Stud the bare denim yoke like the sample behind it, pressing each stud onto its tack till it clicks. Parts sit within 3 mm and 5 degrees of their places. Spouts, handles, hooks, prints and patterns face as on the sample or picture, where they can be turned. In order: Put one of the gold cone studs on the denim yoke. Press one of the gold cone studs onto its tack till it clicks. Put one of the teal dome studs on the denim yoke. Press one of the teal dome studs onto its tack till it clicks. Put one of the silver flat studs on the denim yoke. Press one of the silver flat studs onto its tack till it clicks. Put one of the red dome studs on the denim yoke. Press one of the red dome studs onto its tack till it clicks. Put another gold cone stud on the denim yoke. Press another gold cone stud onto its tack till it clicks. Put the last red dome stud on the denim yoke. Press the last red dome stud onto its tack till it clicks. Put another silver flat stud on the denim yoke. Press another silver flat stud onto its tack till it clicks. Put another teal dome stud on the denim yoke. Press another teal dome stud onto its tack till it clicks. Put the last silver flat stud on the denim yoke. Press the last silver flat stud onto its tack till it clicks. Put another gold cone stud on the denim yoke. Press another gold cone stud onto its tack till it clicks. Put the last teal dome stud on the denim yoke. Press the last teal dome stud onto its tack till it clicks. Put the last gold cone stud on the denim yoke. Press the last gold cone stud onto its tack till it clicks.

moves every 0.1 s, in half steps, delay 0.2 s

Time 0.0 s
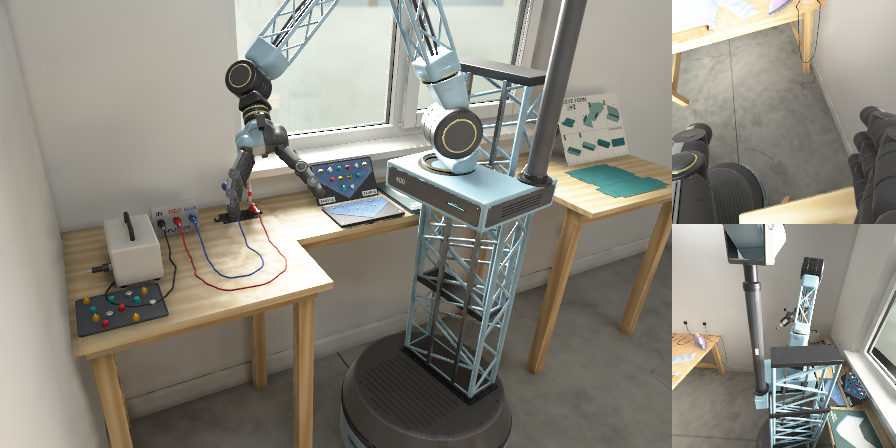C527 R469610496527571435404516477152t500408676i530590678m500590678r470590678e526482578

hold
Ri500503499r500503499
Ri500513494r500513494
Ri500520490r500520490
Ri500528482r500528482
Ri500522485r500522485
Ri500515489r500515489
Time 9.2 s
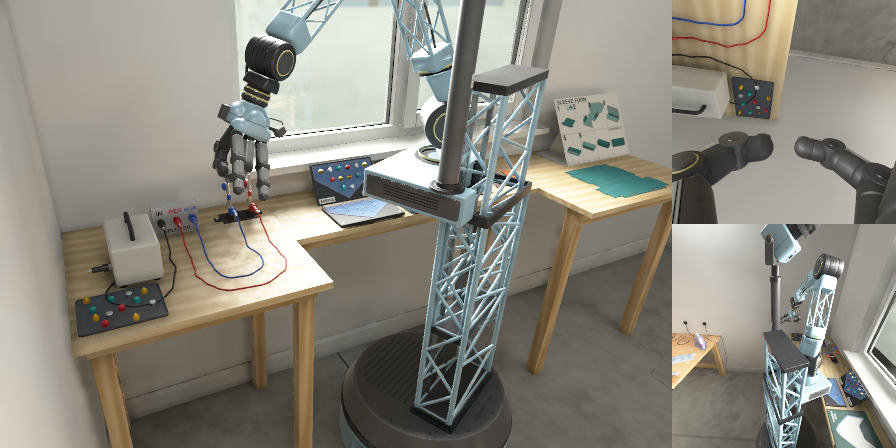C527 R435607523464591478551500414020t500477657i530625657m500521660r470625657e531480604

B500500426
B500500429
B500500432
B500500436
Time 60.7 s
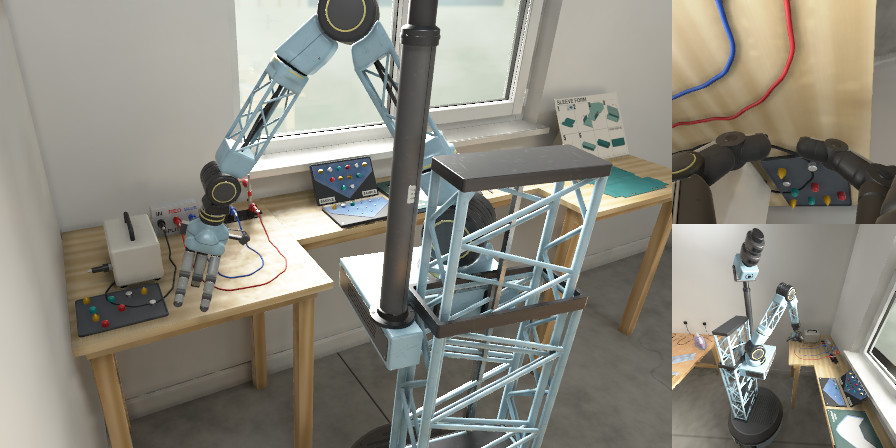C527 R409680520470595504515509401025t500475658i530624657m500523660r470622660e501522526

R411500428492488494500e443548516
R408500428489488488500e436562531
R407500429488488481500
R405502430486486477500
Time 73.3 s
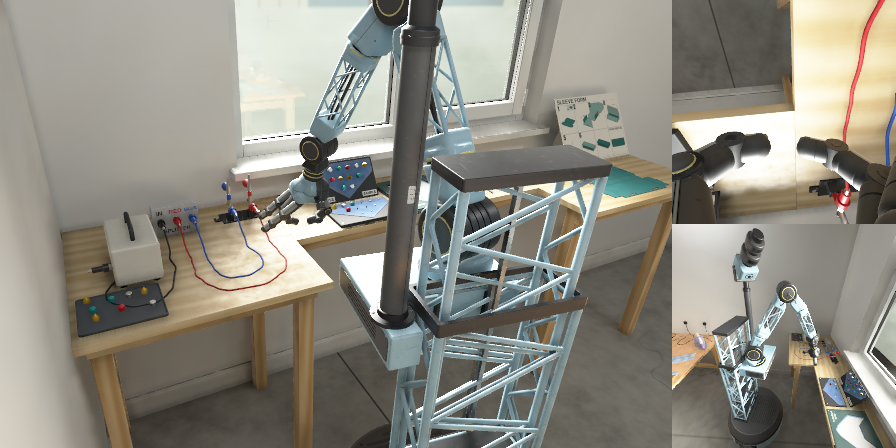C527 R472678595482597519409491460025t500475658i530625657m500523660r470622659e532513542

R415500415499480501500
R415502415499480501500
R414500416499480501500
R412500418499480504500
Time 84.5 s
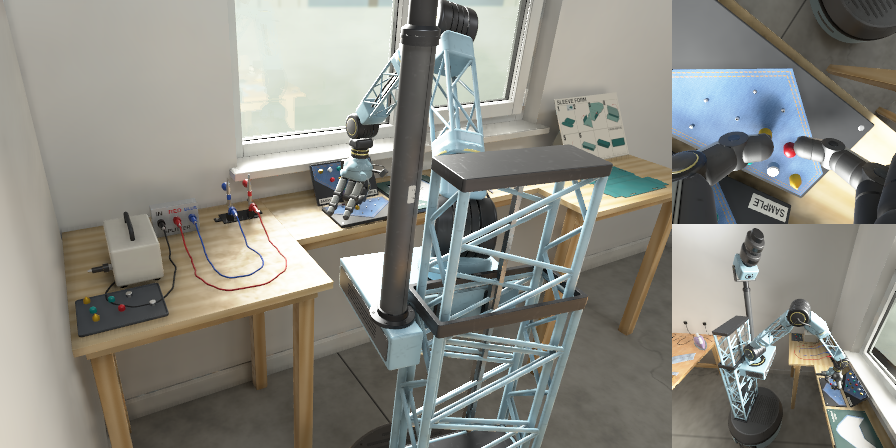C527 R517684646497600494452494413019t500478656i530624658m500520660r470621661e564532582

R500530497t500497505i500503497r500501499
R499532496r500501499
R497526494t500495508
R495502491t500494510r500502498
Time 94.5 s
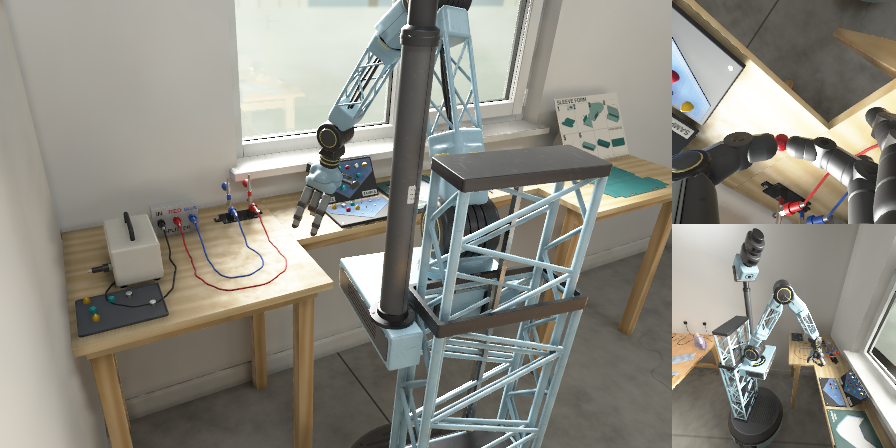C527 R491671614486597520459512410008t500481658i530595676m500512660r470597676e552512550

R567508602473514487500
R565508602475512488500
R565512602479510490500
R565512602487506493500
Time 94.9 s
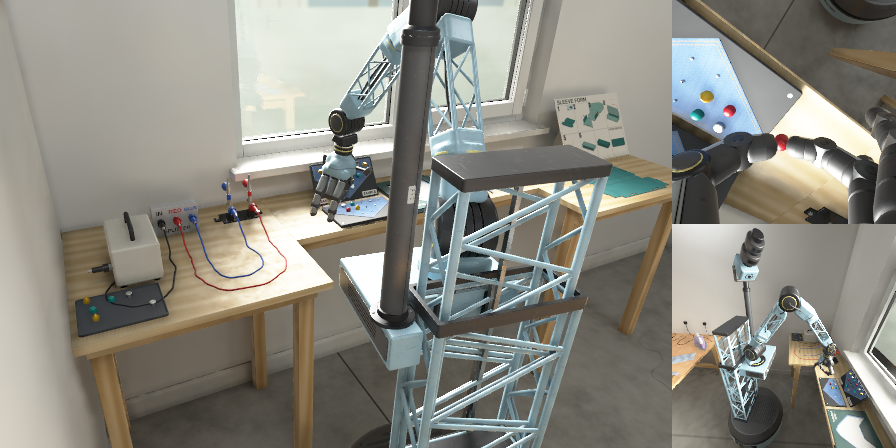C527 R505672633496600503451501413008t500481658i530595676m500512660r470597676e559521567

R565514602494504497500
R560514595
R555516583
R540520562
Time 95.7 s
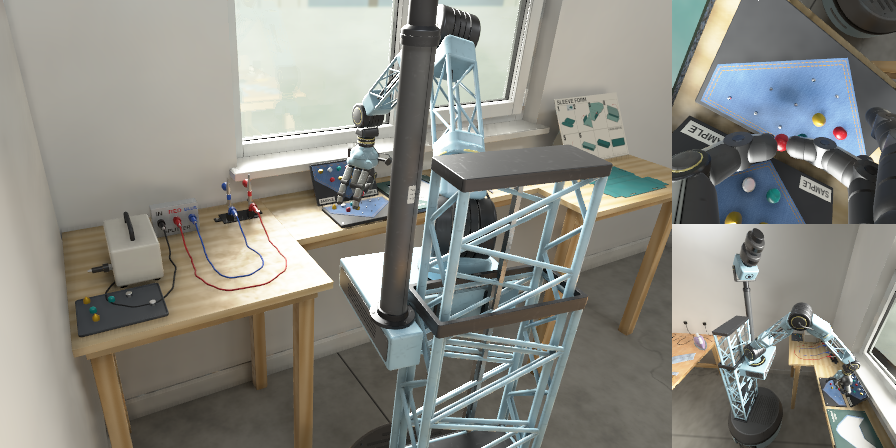C527 R524680662498600496448496415008t500481658i530595676m500512660r470597676e567536586

hold
hold
R499518499
R499534499
R499538499
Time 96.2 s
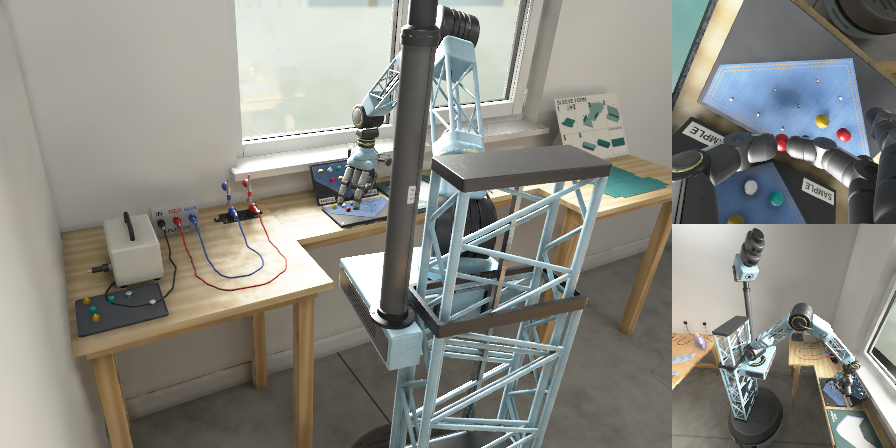C527 R524679662499600497448497415008t500481658i530595676m500512660r470597676e567536586

R500524500
R500514497
R500514497
R499514499
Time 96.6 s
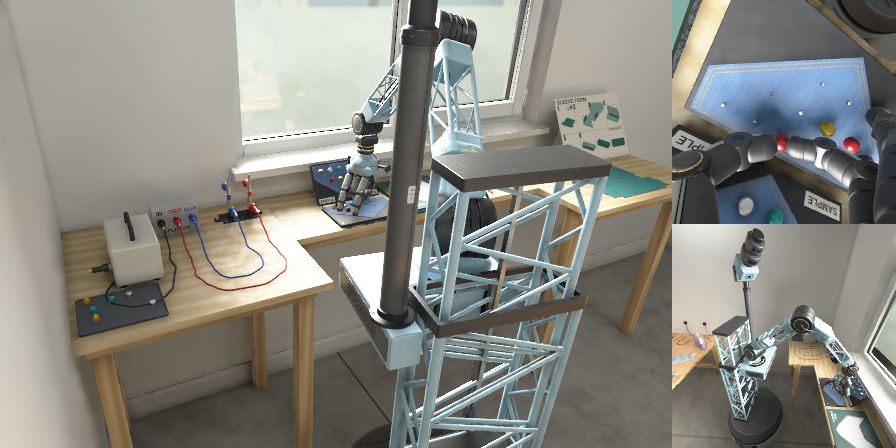C527 R523685662498600497448496415008t500481658i530595676m500512660r470597676e567539589

hold
hold
hold
R500508497506500497500
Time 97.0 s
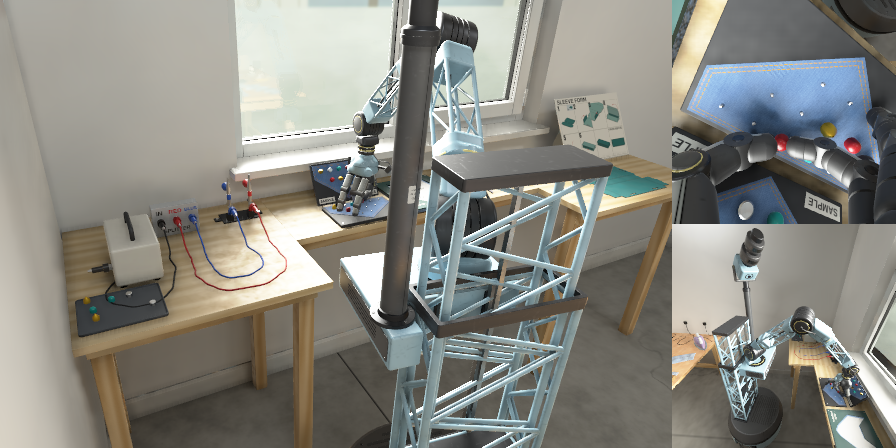C527 R523686662497600495448494415008t500481658i530596676m500512660r470597676e568540590

R500506497
R500504497
R497502497
hold
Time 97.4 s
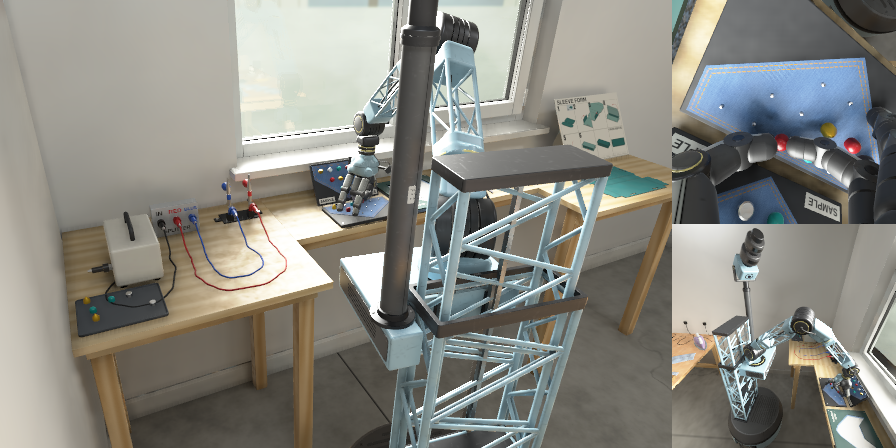C527 R524686662497600495448494415008t500481658i530596676m500512660r470597676e568540590

R496506496
R497510497t500506497m500492497r500499500
R497514497
R499516499
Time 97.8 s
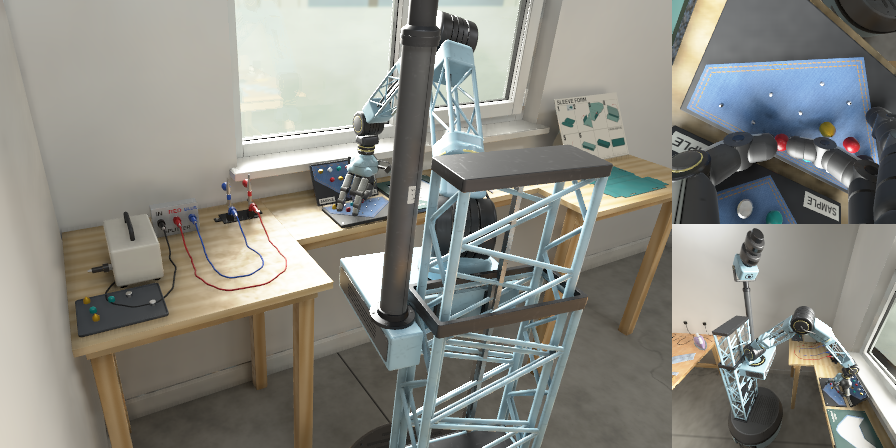C527 R523686662497600496448495414008t500481658i530595676m500512660r470597676e567539589

R499516499m500492496r500498501
hold
hold
Rt500504498i500498501m500493497r500498501
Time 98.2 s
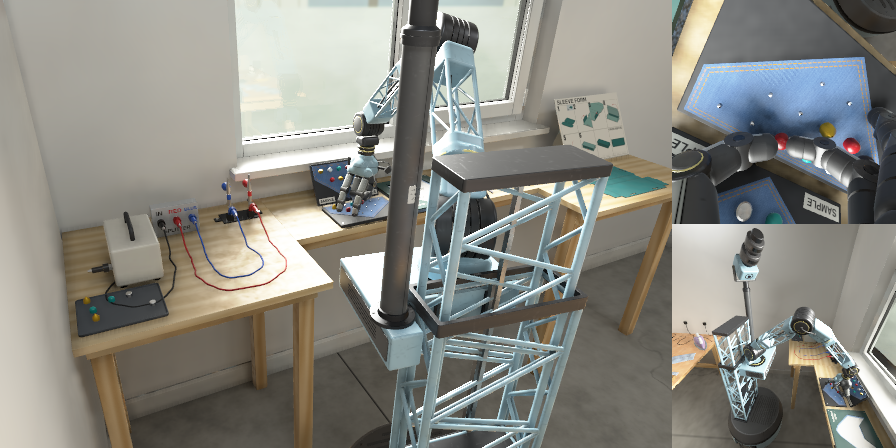C527 R523686662497600494449494414007t500482658i530597675m500512661r470597675e568540590

R497510497t500502499i500499500m500498499r500499500
Rt500499500i500499500m500501500r500500499
Ri500499500r500501500
R499508499t500498500i500499501m500501500r500500501
R499504499m500502500r500499501
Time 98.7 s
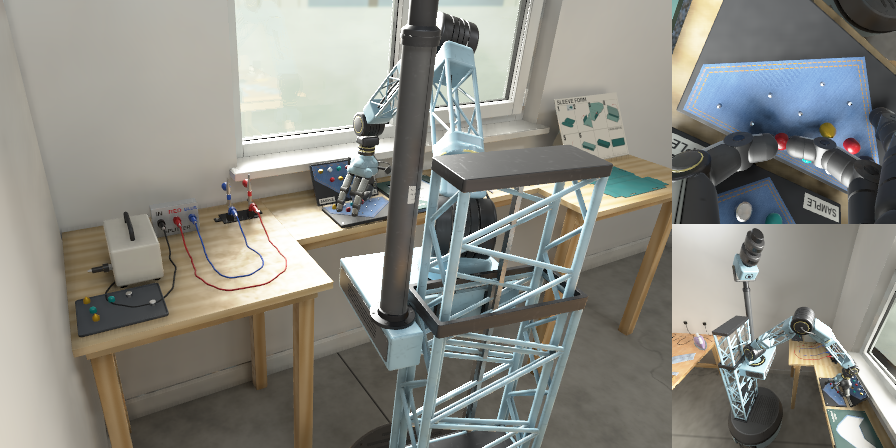C527 R523687662497600495449494414008t500481658i530598674m500513661r470598674e568540590

R497492494t500496500m500504500r500498501
R495482489t500494500i500507496m500508500r500506497
R489482480t500496500i500515491r500513493
R485490473t500499500i500517490m500504499r500517489
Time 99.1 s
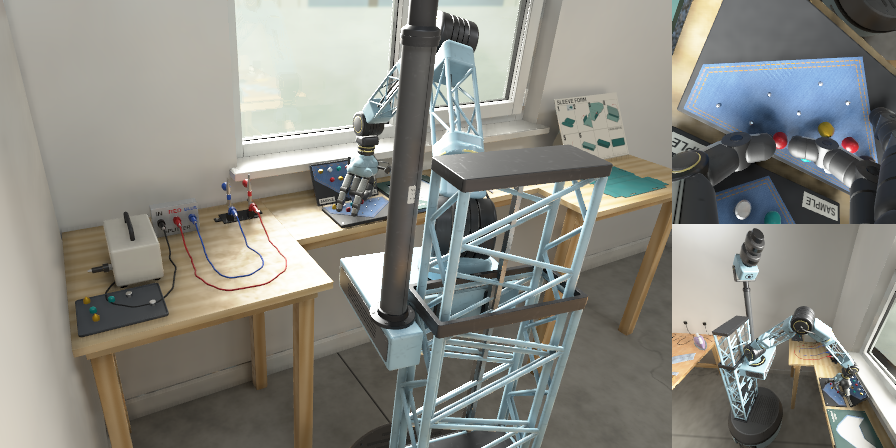C527 R523685661497600496448495415015t500478658i530599674m500517661r470598675e567538588

R488508481i500515490r500516489
R495524491i500511492r500515489
R500532500t500501500i500509493
R500536500i500507495r500506495
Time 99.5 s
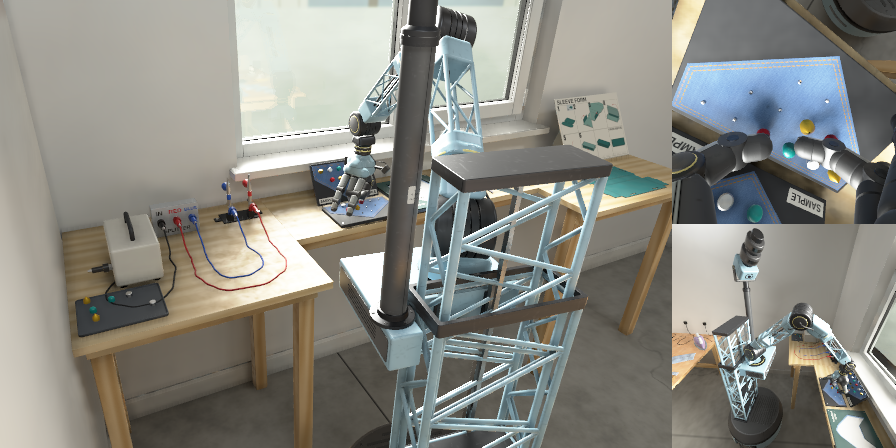C527 R521685658498600498448497414020t500478656i530618663m500520660r470618662e565536587

R497536497t500499504
R497528494t500497506
R496504493t500496509r500502498
R495480491t500495510i500502498
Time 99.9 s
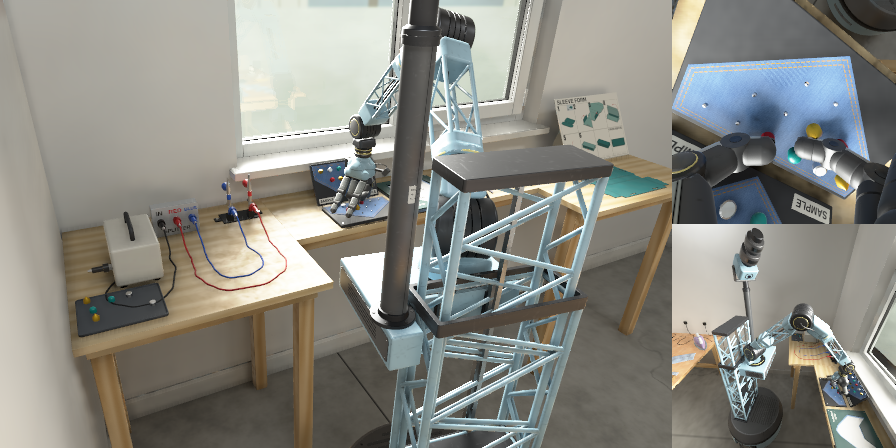C527 R521686659499600499448499415017t500480652i530623658m500520660r470623659e564537587

R496478493t500495509
Rr500503497
Rt500501498
hold
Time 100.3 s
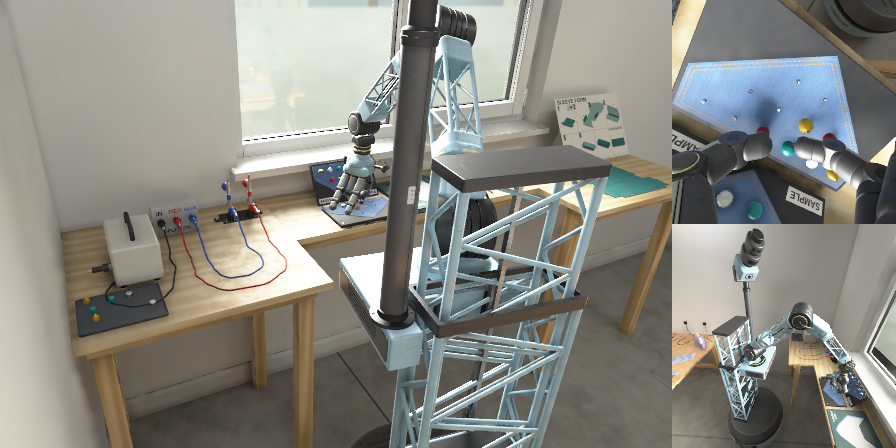C527 R520683657499600498448497414022t500475662i530623659m500520660r470623659e565535585

Rt500502496
R499492499t500499498m500503500
R496480496501502501500t500498499
R483472480504508501500
R464472457511516503500
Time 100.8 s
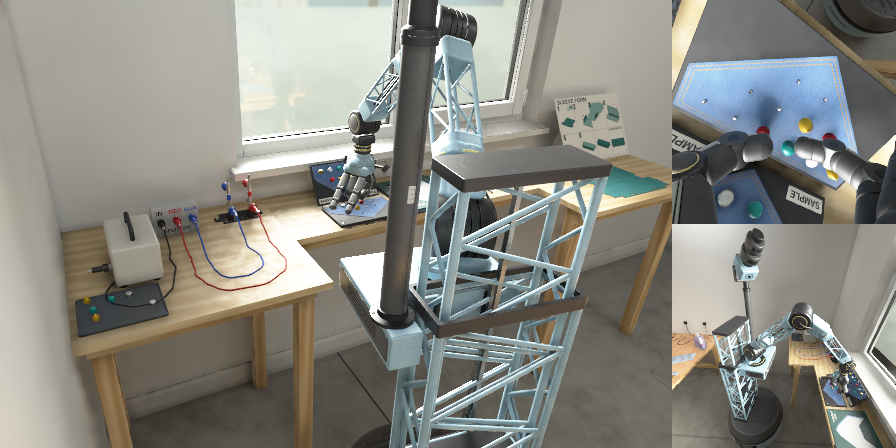C527 R520683657498600497448497414021t500477658i530623659m500521660r470622659e565535585

R446478435517526506500
R436482425522536512500
R435486421522542515500
R436488422519544517500
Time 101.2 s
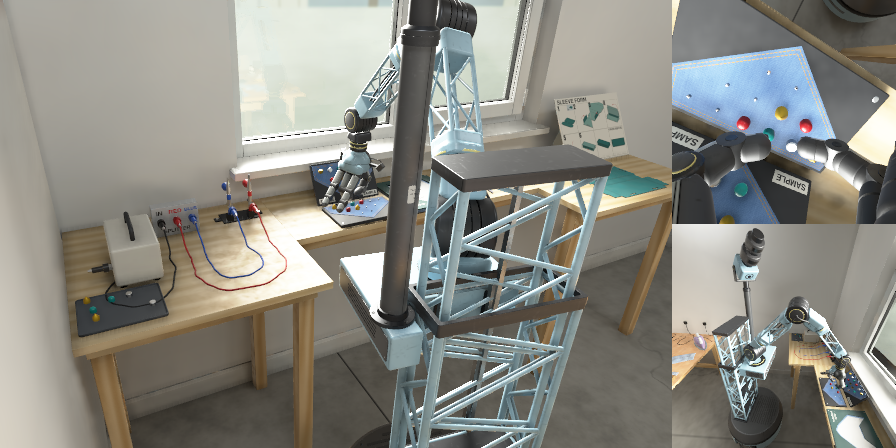C527 R514678650496600505440501420025t500475658i530623659m500523660r470622659e561528577

R438488427515544519500
R438490427510544519500
R432492424502544520500
R428492419497546520500
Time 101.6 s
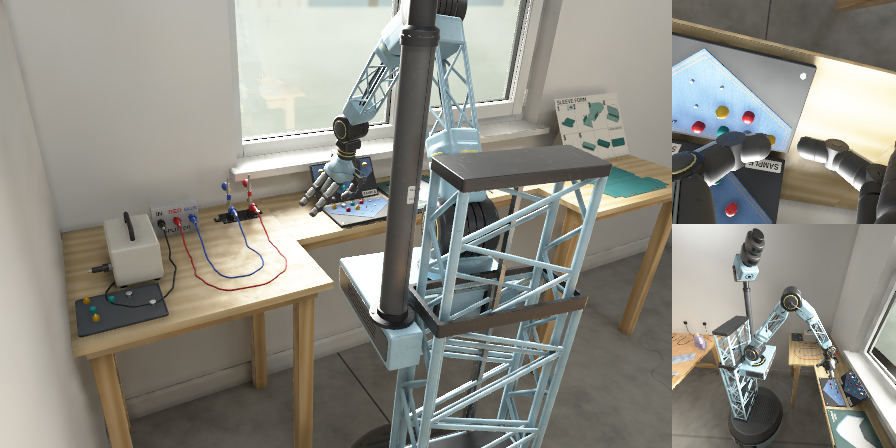C527 R500675634488597522416502446025t500475658i530623659m500523660r470622659e547516557

R428492417493548521500
R425492417488550520500
R424496415485550520500
R422496414484550518500
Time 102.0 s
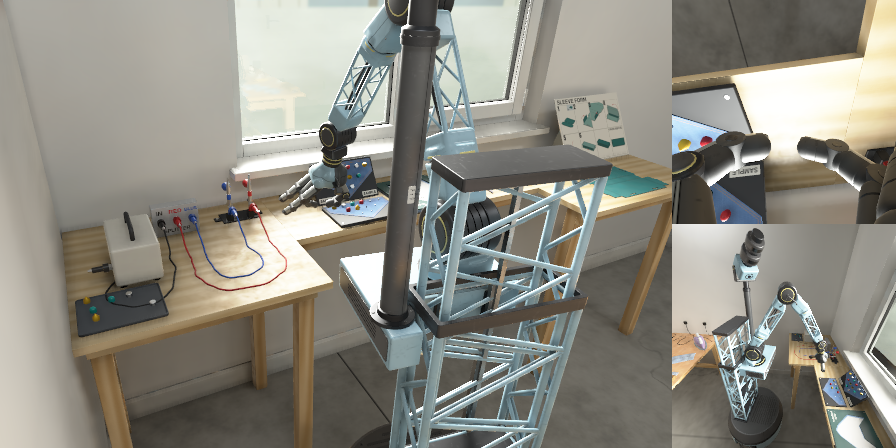C527 R486673618483595525403489477025t500475658i530623659m500523660r470622659e538513545

R422496411484550518500
R422496411483550517500
R422498414483550517500
R422500414480552517500
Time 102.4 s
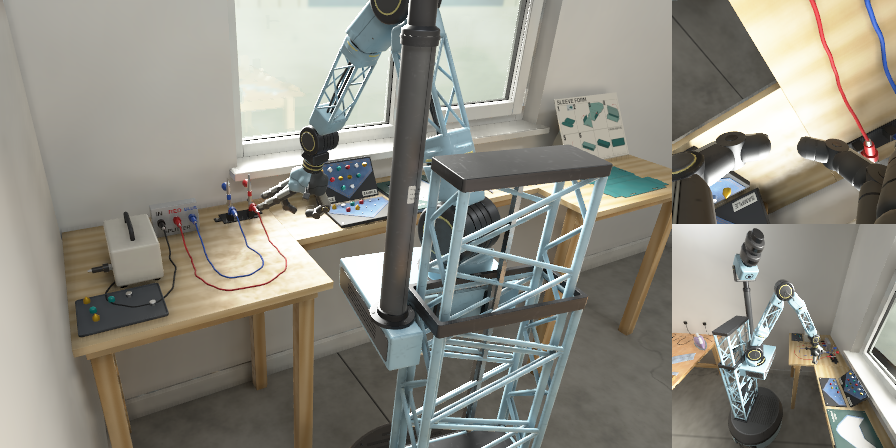C527 R472672602480595523403477509025t500475658i530623659m500523660r470622659e532512538

R424500412480552517500
R424500412481550515500
R424500412481550515500
R421502412481550515500
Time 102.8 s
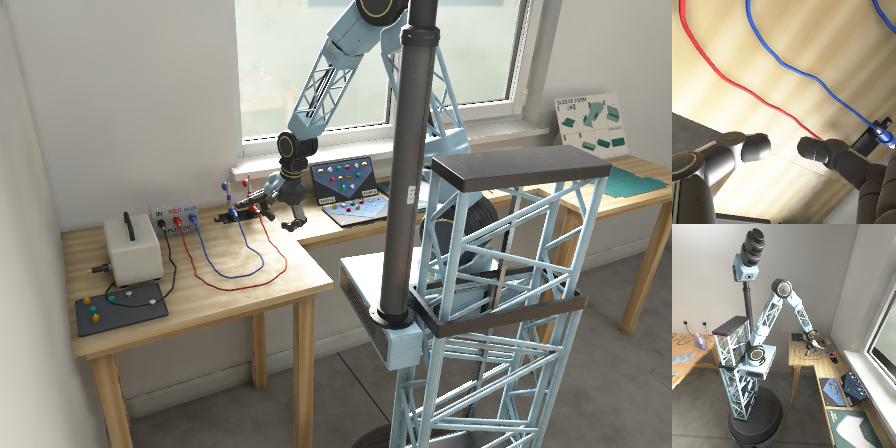C527 R455672583476596518419470550025t500475658i530623659m500523660r470622659e522512526

R422504414478550515500
R422504414480550514500
R424504412479552512500
R424504412477552511500
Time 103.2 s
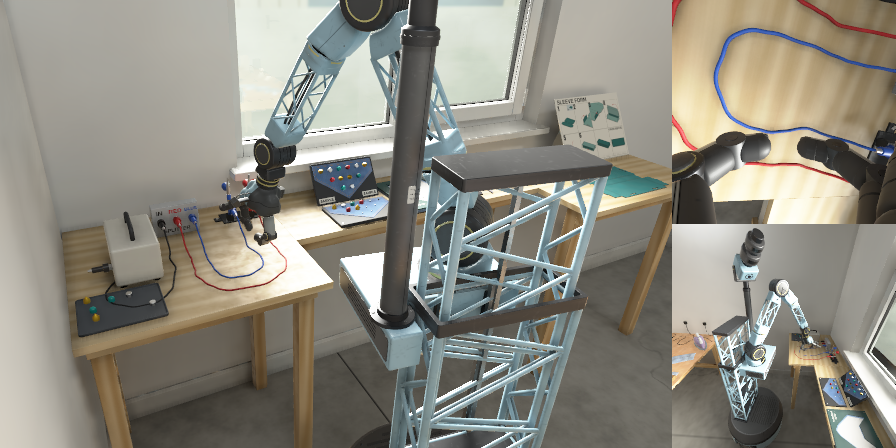C527 R441672567473595515441472576025t500475658i530623659m500523660r470622659e516513519

R424508412476550509500
R424508415479548507500
R427510418480548502500e452524444
R429508421482546498500e452528444
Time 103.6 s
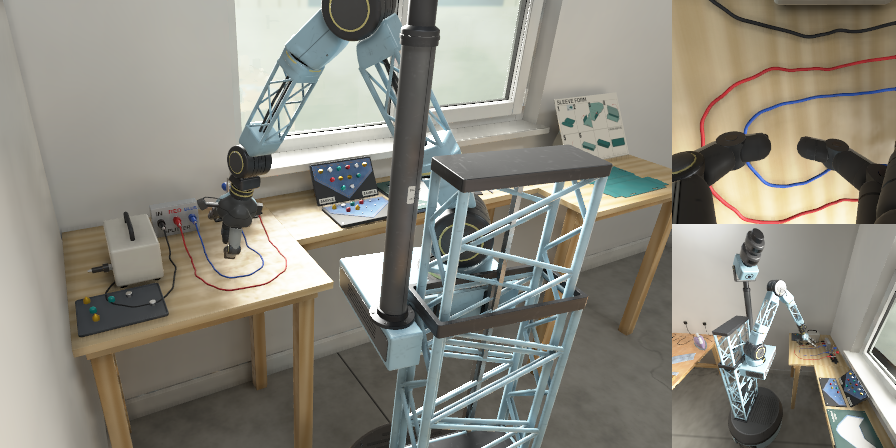C527 R424674547471595510479484596025t500475658i530623659m500523660r470622659e505517505

R435510429482544493500
R438510432483542488500
R436512431486542483500
R436514431489544477500
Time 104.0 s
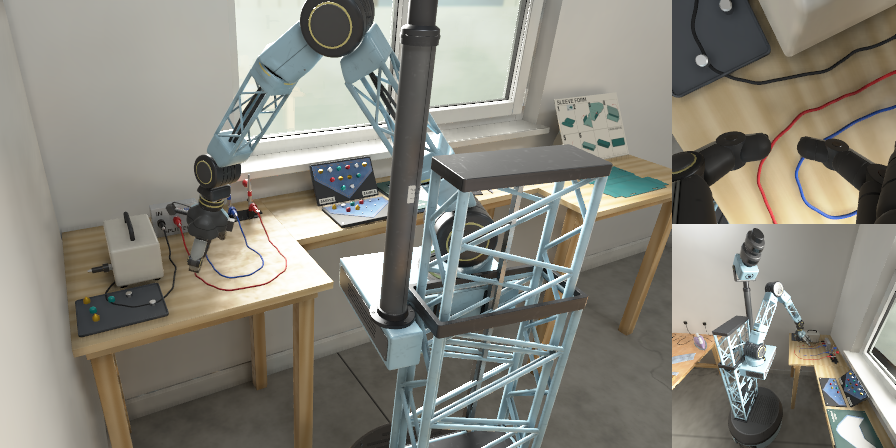C527 R410676532477597506510496599025t500475658i530623659m500523660r470622659e494524492

R433516428492542474500
R433518428493536476500
R442520437496528482500
R460526455499516490500
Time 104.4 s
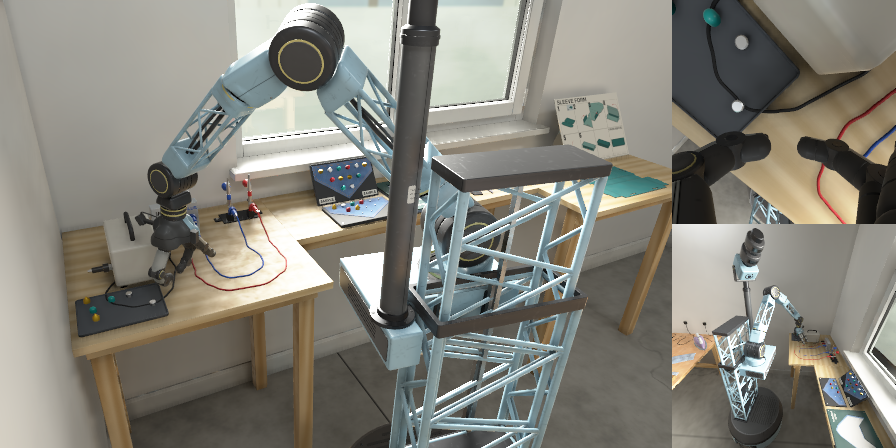C527 R399678519492600504536499593025t500475658i530623659m500523660r470622659e484533480

R479526476500506494500
R493514490
R499504499
hold
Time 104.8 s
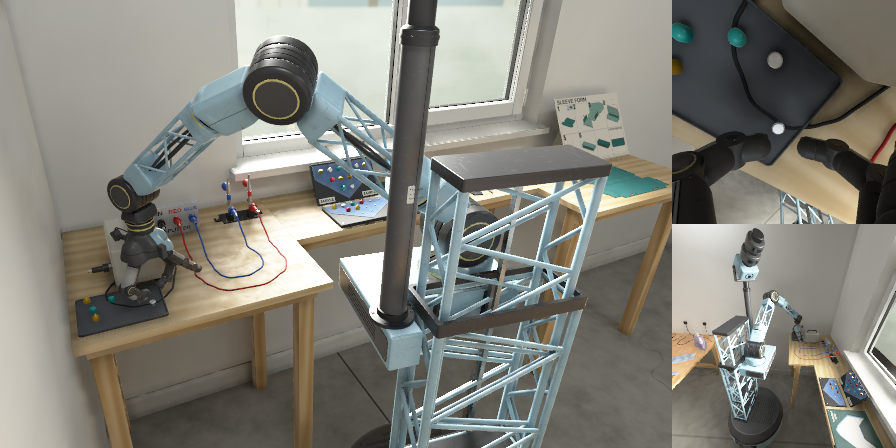C527 R390683509503600503548496588025t500475658i530623659m500523660r470622659e474545472

hold
R499514501t500504500i500502498m500497500r500502498
R496526501t500506500m500495500
R496532501
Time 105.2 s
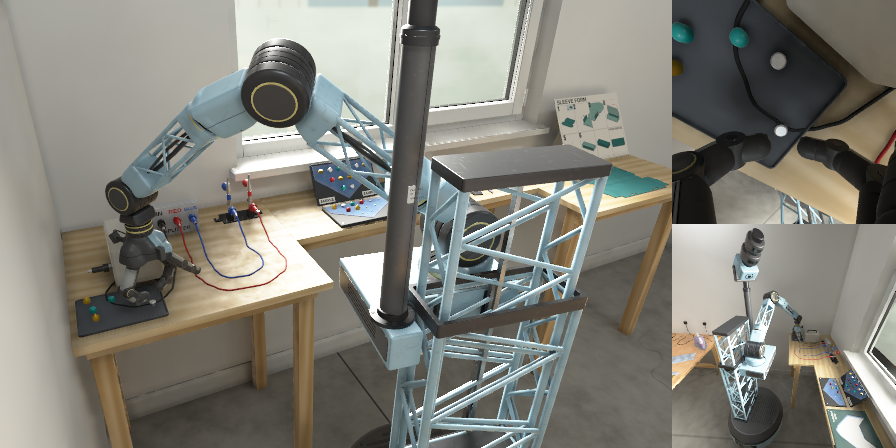C527 R390684509502600503548496588025t500475658i530623659m500523660r470622659e474546473

R497522500t500504500m500495500r500503497
Rt500503500m500495500
R500504500t500503500m500495500
Rt500503500m500495500
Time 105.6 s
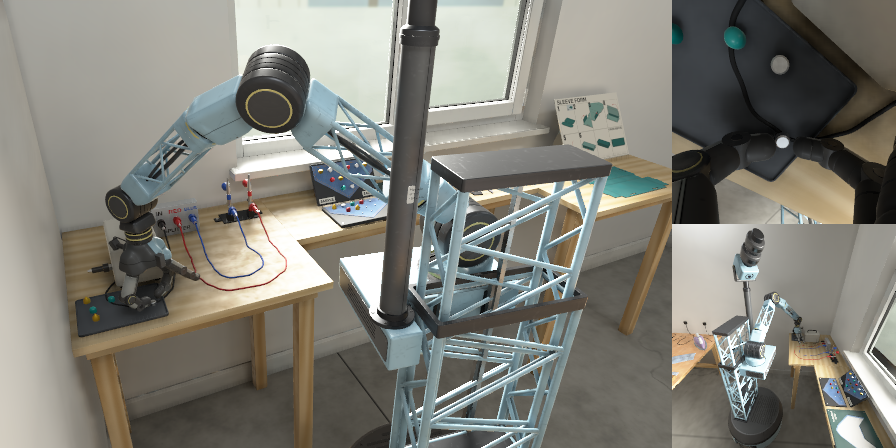C527 R389689509502600503548496588014t500480658i530622659m500518660r470621660e472548473

Rt500504499m500495500
Rt500500499m500499499
Rt500501498i500501499m500496497r500502498
R501500501t500501498i500498502m500496497r500499501
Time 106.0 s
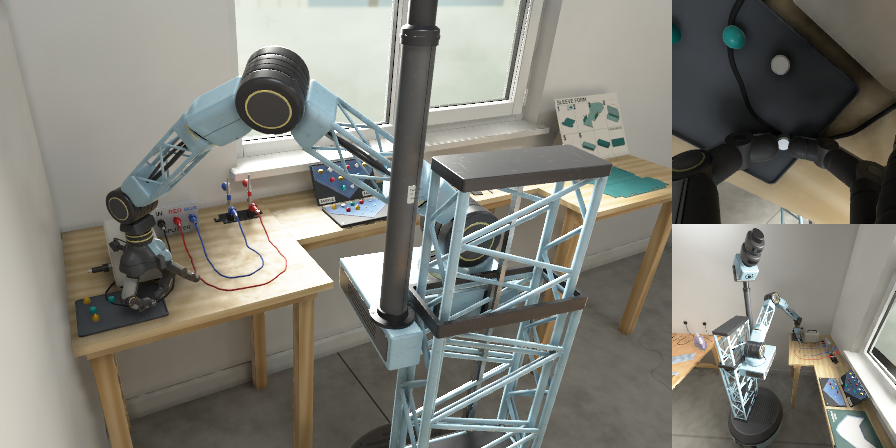C527 R389689509502600503548496588008t500482658i530622659m500514661r470621660e472548473

R501494501t500503499i500496503m500495498r500497502
R501482501i500496503r500497502
R504468504500502503500i500496503m500495498r500497503
R521458522500504506500t500504498i500498502m500494497r500492506
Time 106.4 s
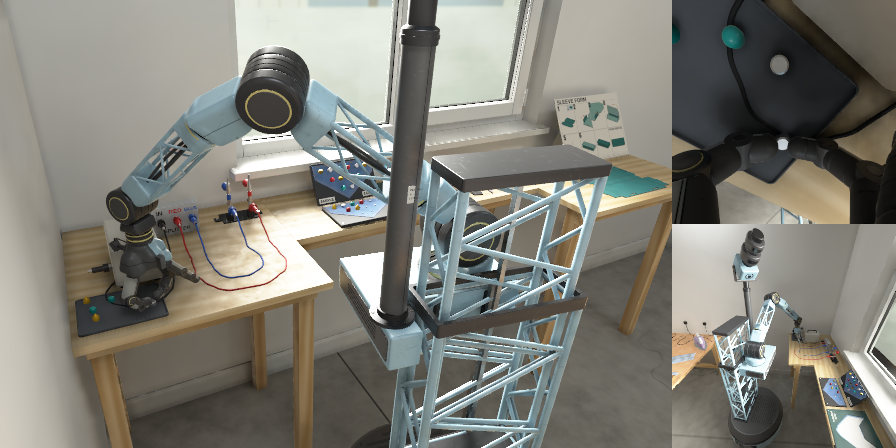C527 R389689509502600503548496588008t500482658i530618663m500514660r470618663e472548473

R542452543500506511500t500505498i500498501m500493497
R564456566500514523500t500505497i500498501m500492496r500492505
R581464581501520533500i500497502r500494504
R592470592501526535500i500493504r500494504
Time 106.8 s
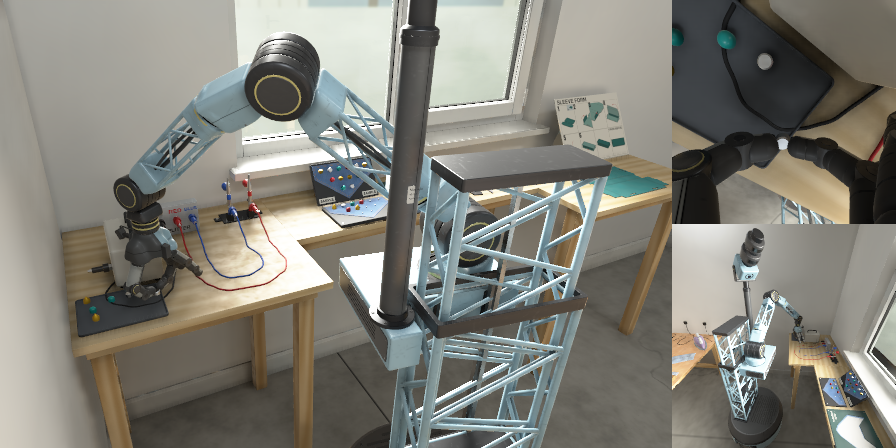C527 R394680515496600503551499586008t500482658i530612668m500514660r470611668e481537477

R594474598501528533500i500493504r500493504
R594476601501530524500r500496502
R596480599501532516500i500494503
R594482598500532508500i500494503r500497501e553466543
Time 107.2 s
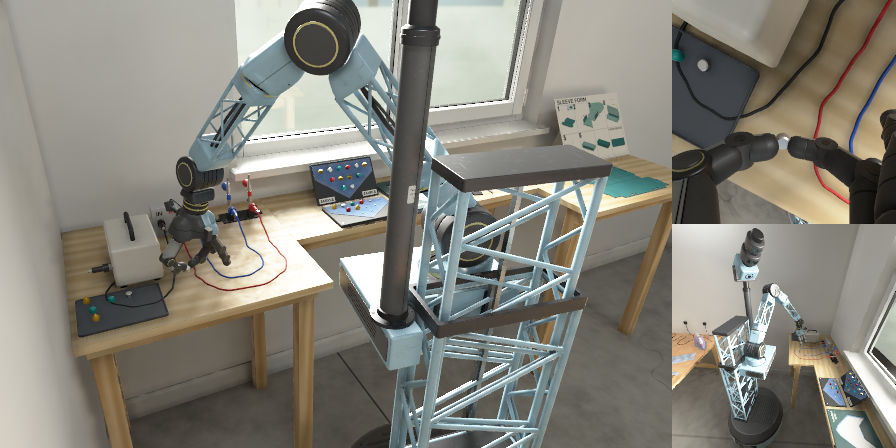C527 R411675534474596506564513576008t500482658i530605672m500514660r470603673e498521492

R594486601500530503500
R593488602499530501500i500495502r500496502
R591490601500530500500i500495502r500496502
R593492602499530499500
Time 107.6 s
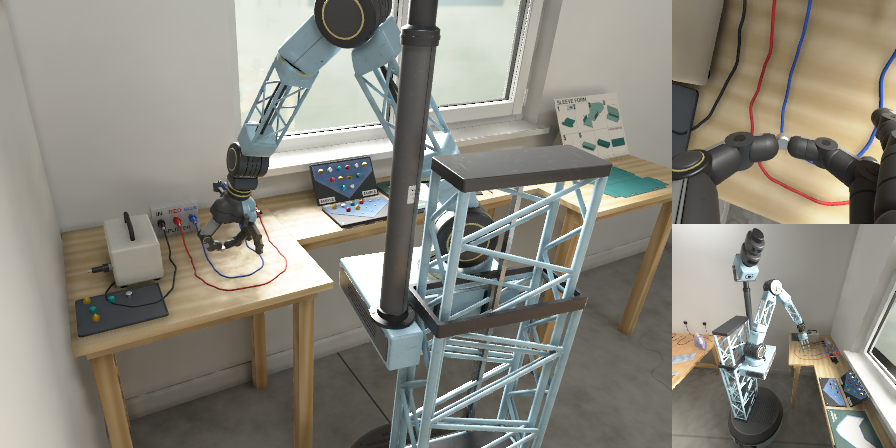C527 R430671554470595512578517560008t500482658i530599674m500514660r470599674e508515502

R591494601499530499500
R591496601499532499500
R593498602499532499500
R593498599501530499500
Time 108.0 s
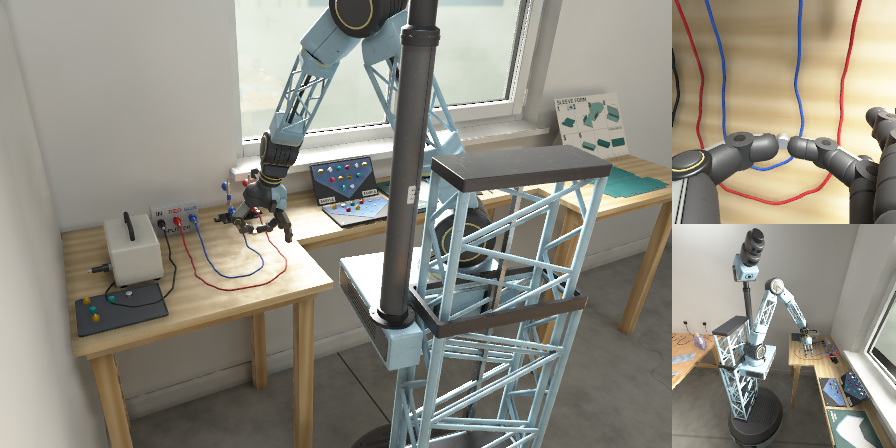C527 R446670572472595516587518545008t500482658i530595676m500514660r470596676e513513508

R593500602501530499500
R591500601500530500500
R593502602500532500500
R593504602500532500500e492512541
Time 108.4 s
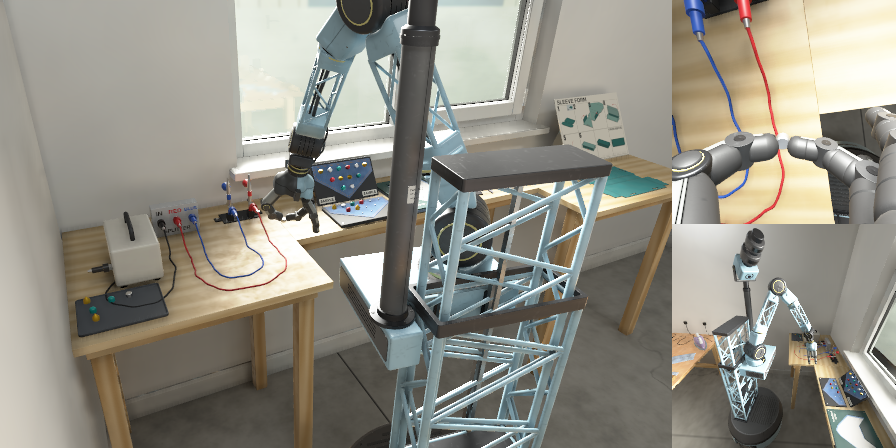C527 R467669595477595522596518523008t500482658i530595676m500514660r470596676e516512518

R593504599500530500500
R591506601500530500500
R594506601500530500500
R593508602499532499500
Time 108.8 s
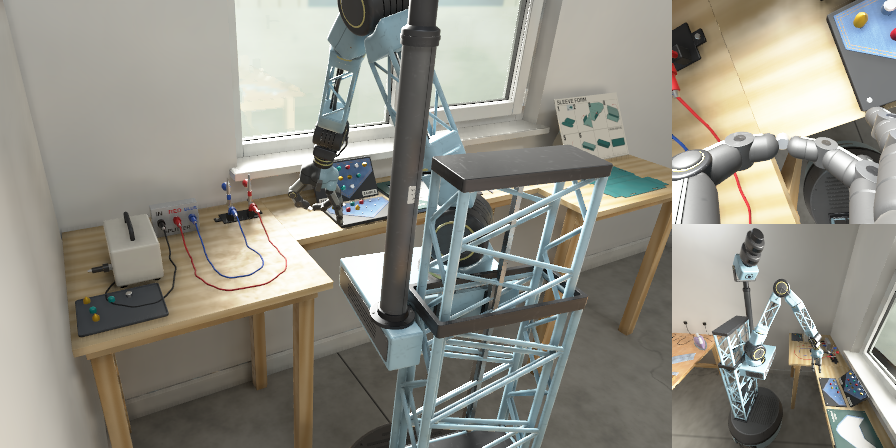C527 R485670615481595525598519502008t500482658i530595676m500514660r470596676e516515528

R591508601497530497500
R590510602489530494500
R590510602482530490500
R583512598476530487500e450572587
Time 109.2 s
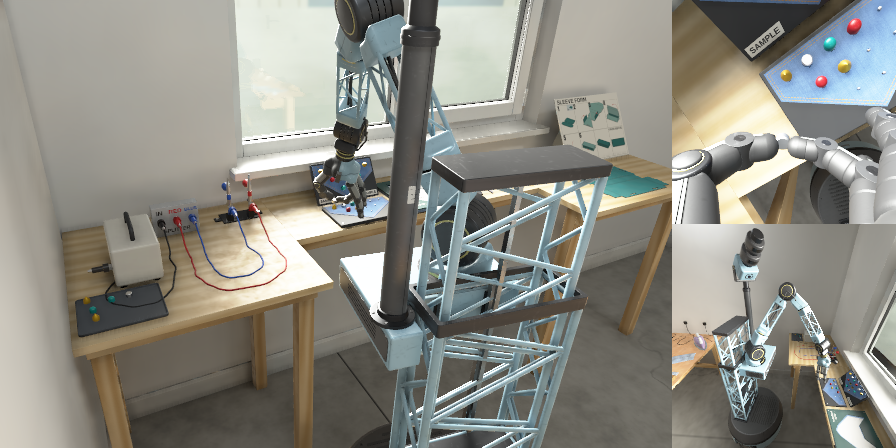C527 R504672636488596526596518481008t500482658i530595676m500514660r470596676e511522541

R576512588472528485500e461578595
R575512583471524487500e473584601
R571516579473520487500e483586600
R557520568479514490500e496576588
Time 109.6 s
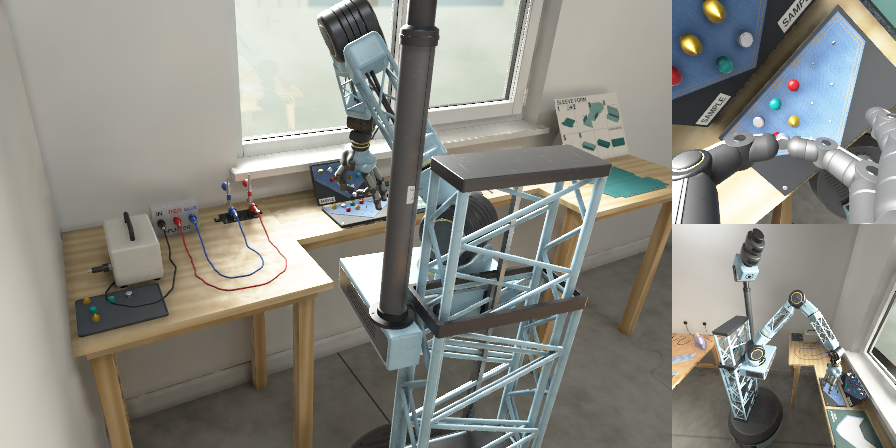C527 R521674654500600510591504459008t500482658i530595676m500514660r470596676e503537560

R543524547489508494500e503554564
R524522527e504532538
R508514509500500500500
hold
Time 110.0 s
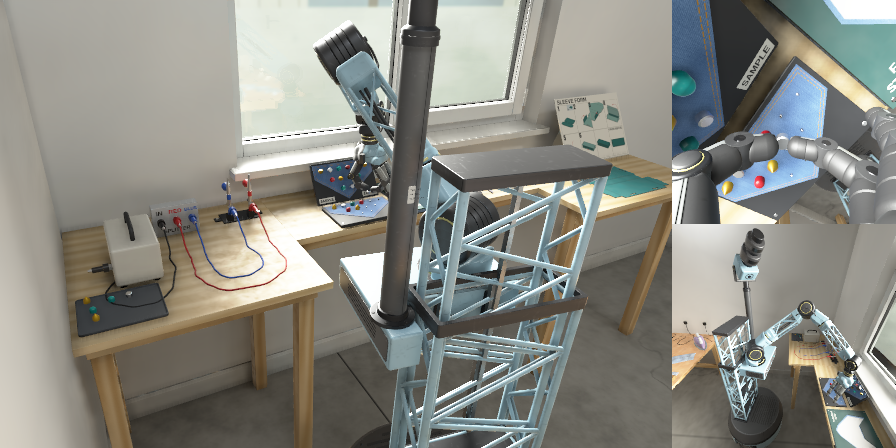C527 R531678666506600497587493452008t500482658i530595676m500514660r470596676e502549574

R499500499
hold
R500502500
R497514503
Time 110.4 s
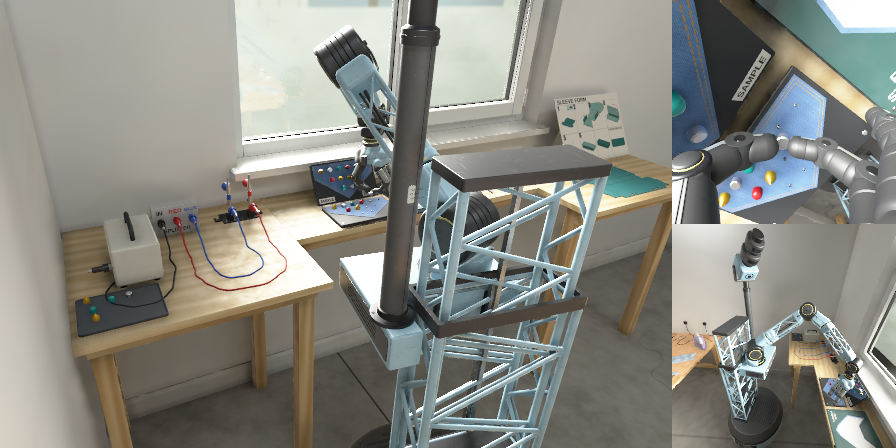C527 R532679667506600497587493452008t500482658i530595676m500514660r470596676e502550574

R496528504
R496532504
R500524503
R501516501
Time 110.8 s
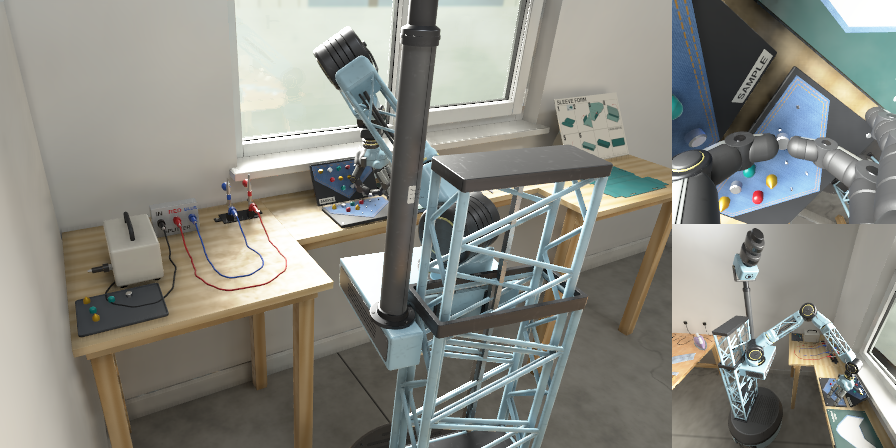C527 R531683667506600497587493452008t500482658i530595676m500514660r470596676e502552576

R501512499
R500508500
Rr500499500
hold
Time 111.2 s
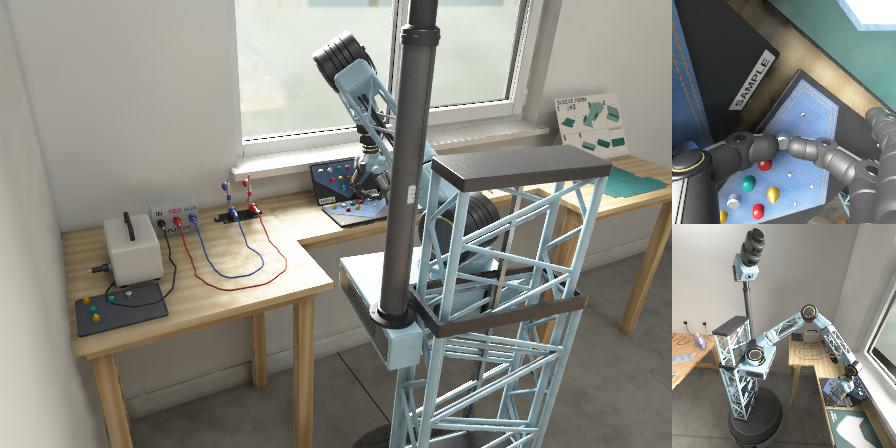C527 R531686667506600497587493452007t500483658i530595676m500514660r470596676e502553577

Rt500504498
hold
Rt500502499m500495498
R499500499t500501500m500499500r500500501
Rt500499500m500501500r500500501
R500498500r500499500
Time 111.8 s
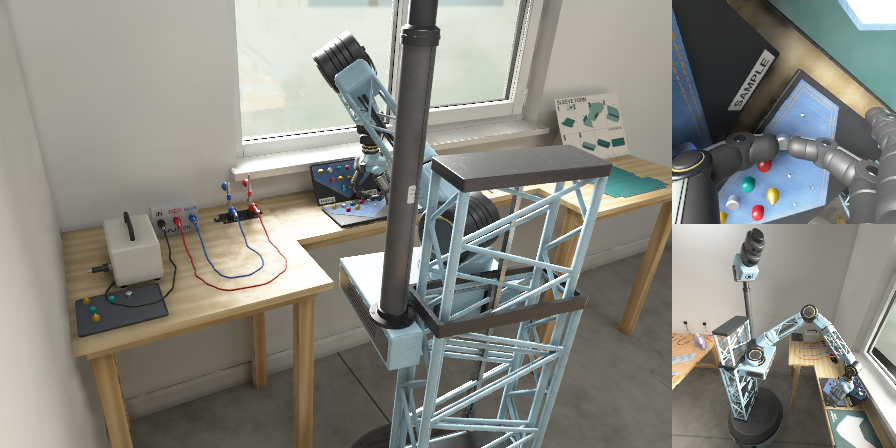C527 R531686667506600497587493452007t500483658i530595676m500514660r470596676e502553577

R500498500t500498500m500502500r500501499
R500496500t500498500r500499500
R501494499t500495500m500505500
R506490497t500495500i500514493m500505500r500514493
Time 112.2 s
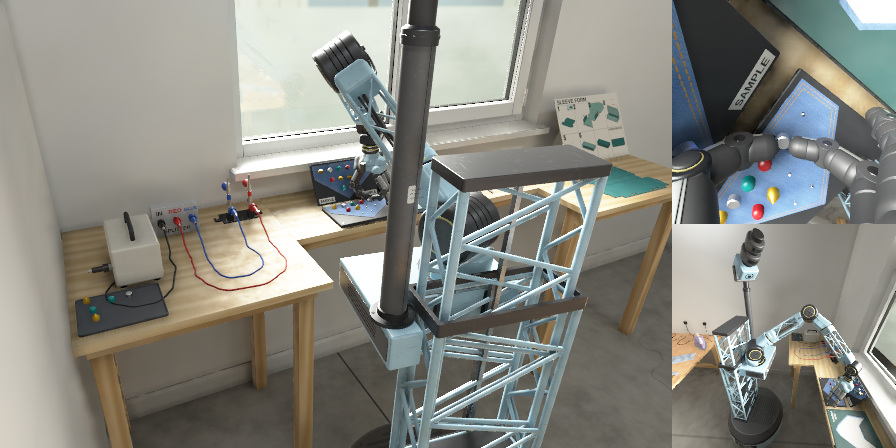C527 R531686667506600497587493452010t500481658i530595676m500515660r470596676e502553577

R514488492t500497500i500520489r500517490
R526490486i500522486r500516490
R527500485i500516489r500513491
R517516492i500511491r500513490
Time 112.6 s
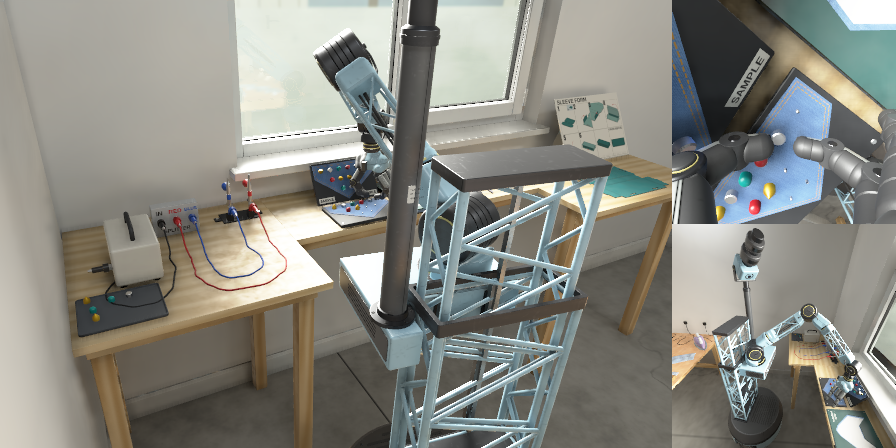C527 R534684666506600497587493452019t500478658i530612667m500520660r470611668e503551576

R503528497i500507494r500510492
R497532500
R500536497t500498503i500505496r500504496
R501534496
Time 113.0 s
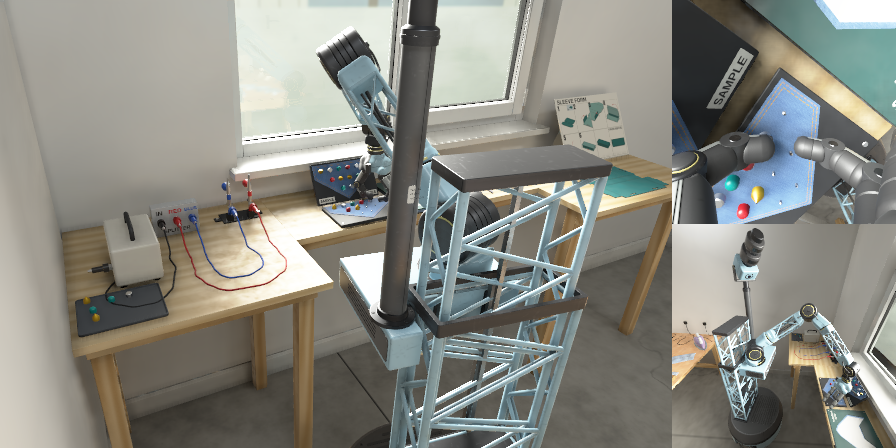C527 R535686665505600498587494452017t500480654i530620661m500520660r470622660e504551577

R504518496t500495507
R506490494i500501498r500503497
R506476494t500494509
R503480497t500495508r500503497
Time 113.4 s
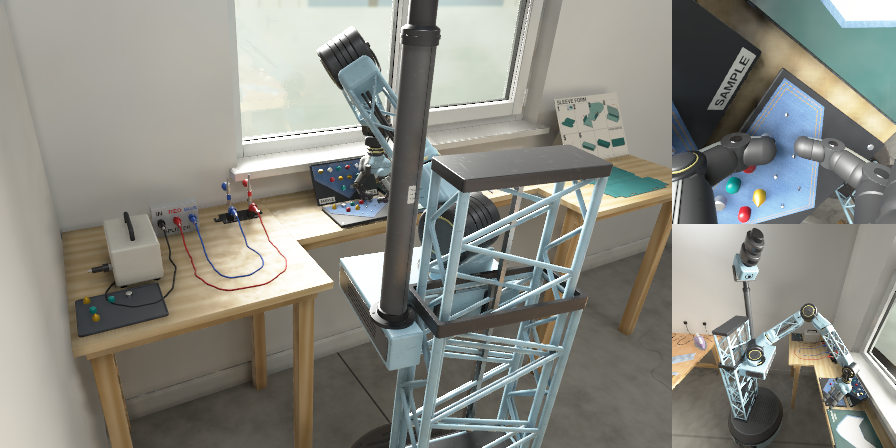C527 R536686665505600498587495452018t500479655i530624657m500520660r470621660e504550576

Rt500499501
R499498501t500502498i500500501
Rr500503497
Rt500502498i500500501
